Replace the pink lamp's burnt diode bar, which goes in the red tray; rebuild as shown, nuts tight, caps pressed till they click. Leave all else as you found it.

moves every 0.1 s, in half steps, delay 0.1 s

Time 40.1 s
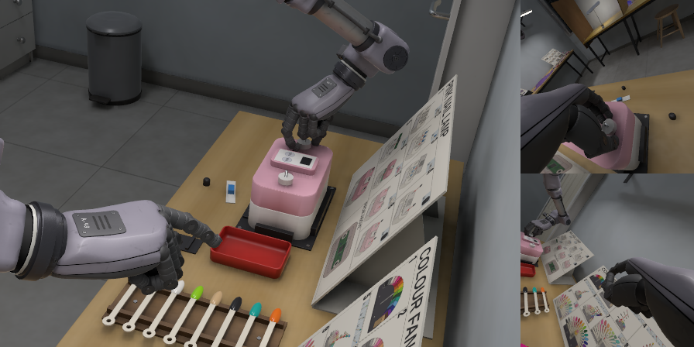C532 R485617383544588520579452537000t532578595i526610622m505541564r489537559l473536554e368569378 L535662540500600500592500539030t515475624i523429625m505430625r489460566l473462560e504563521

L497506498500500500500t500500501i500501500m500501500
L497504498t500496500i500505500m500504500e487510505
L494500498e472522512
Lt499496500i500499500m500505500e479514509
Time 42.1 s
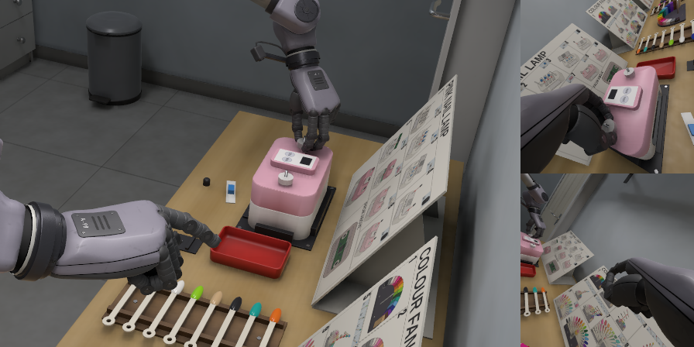C532 R485617383544588521579452537000t532578595i526610622m505541564r489537559l473536554e368569378 L535661540498600500429499571018t515469623i522435625m505436624r488457556l472461551e452569556

L498500499501420498500
L500500497502424497500
L500502497502424497500
L501500496501424498500
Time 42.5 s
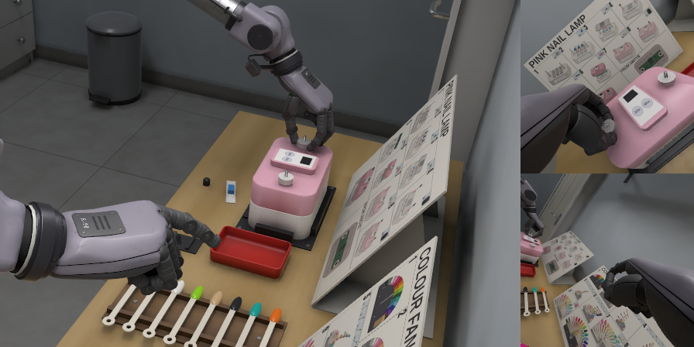C532 R484617383544588520579452537000t532578595i526610622m505541564r489537559l473536554e368570378 L534661540499600500404499527018t515469623i522435625m505436624r488457556l472461551e440574548

L501500496501424498500
L502502497504416498500
L502500497503406500500
L501500498503398500500
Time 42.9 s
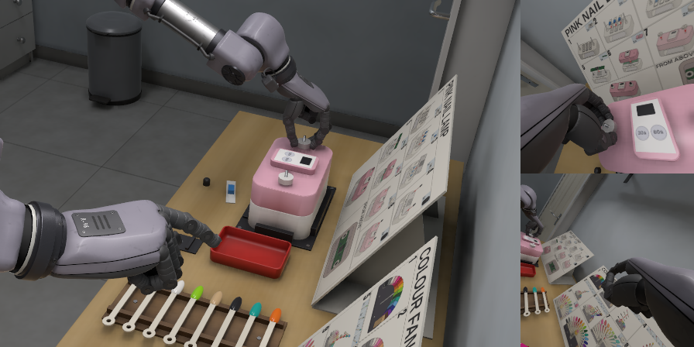C532 R484617383544588520579452537000t532578595i526610622m505541564r489537559l473536554e368570378 L534661539499600500406499466018t514469623i522435625m505436624r488457556l472461551e438580535

L503500500503396500500
L503500500503394500500
L503500500503394500500
L503500500502392501500
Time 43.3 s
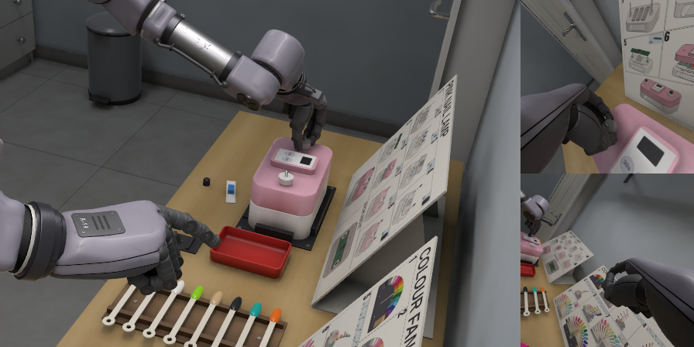C532 R484617383544588520579452537000t532578595i526610622m505541564r489537559l473536554e368570378 L535661539501600499466500406018t515469623i522436625m505436624r488457556l472461551e449584521

L503500500502394501500
L503500500502396501500
L500500500500394503500
L500500500500400503500
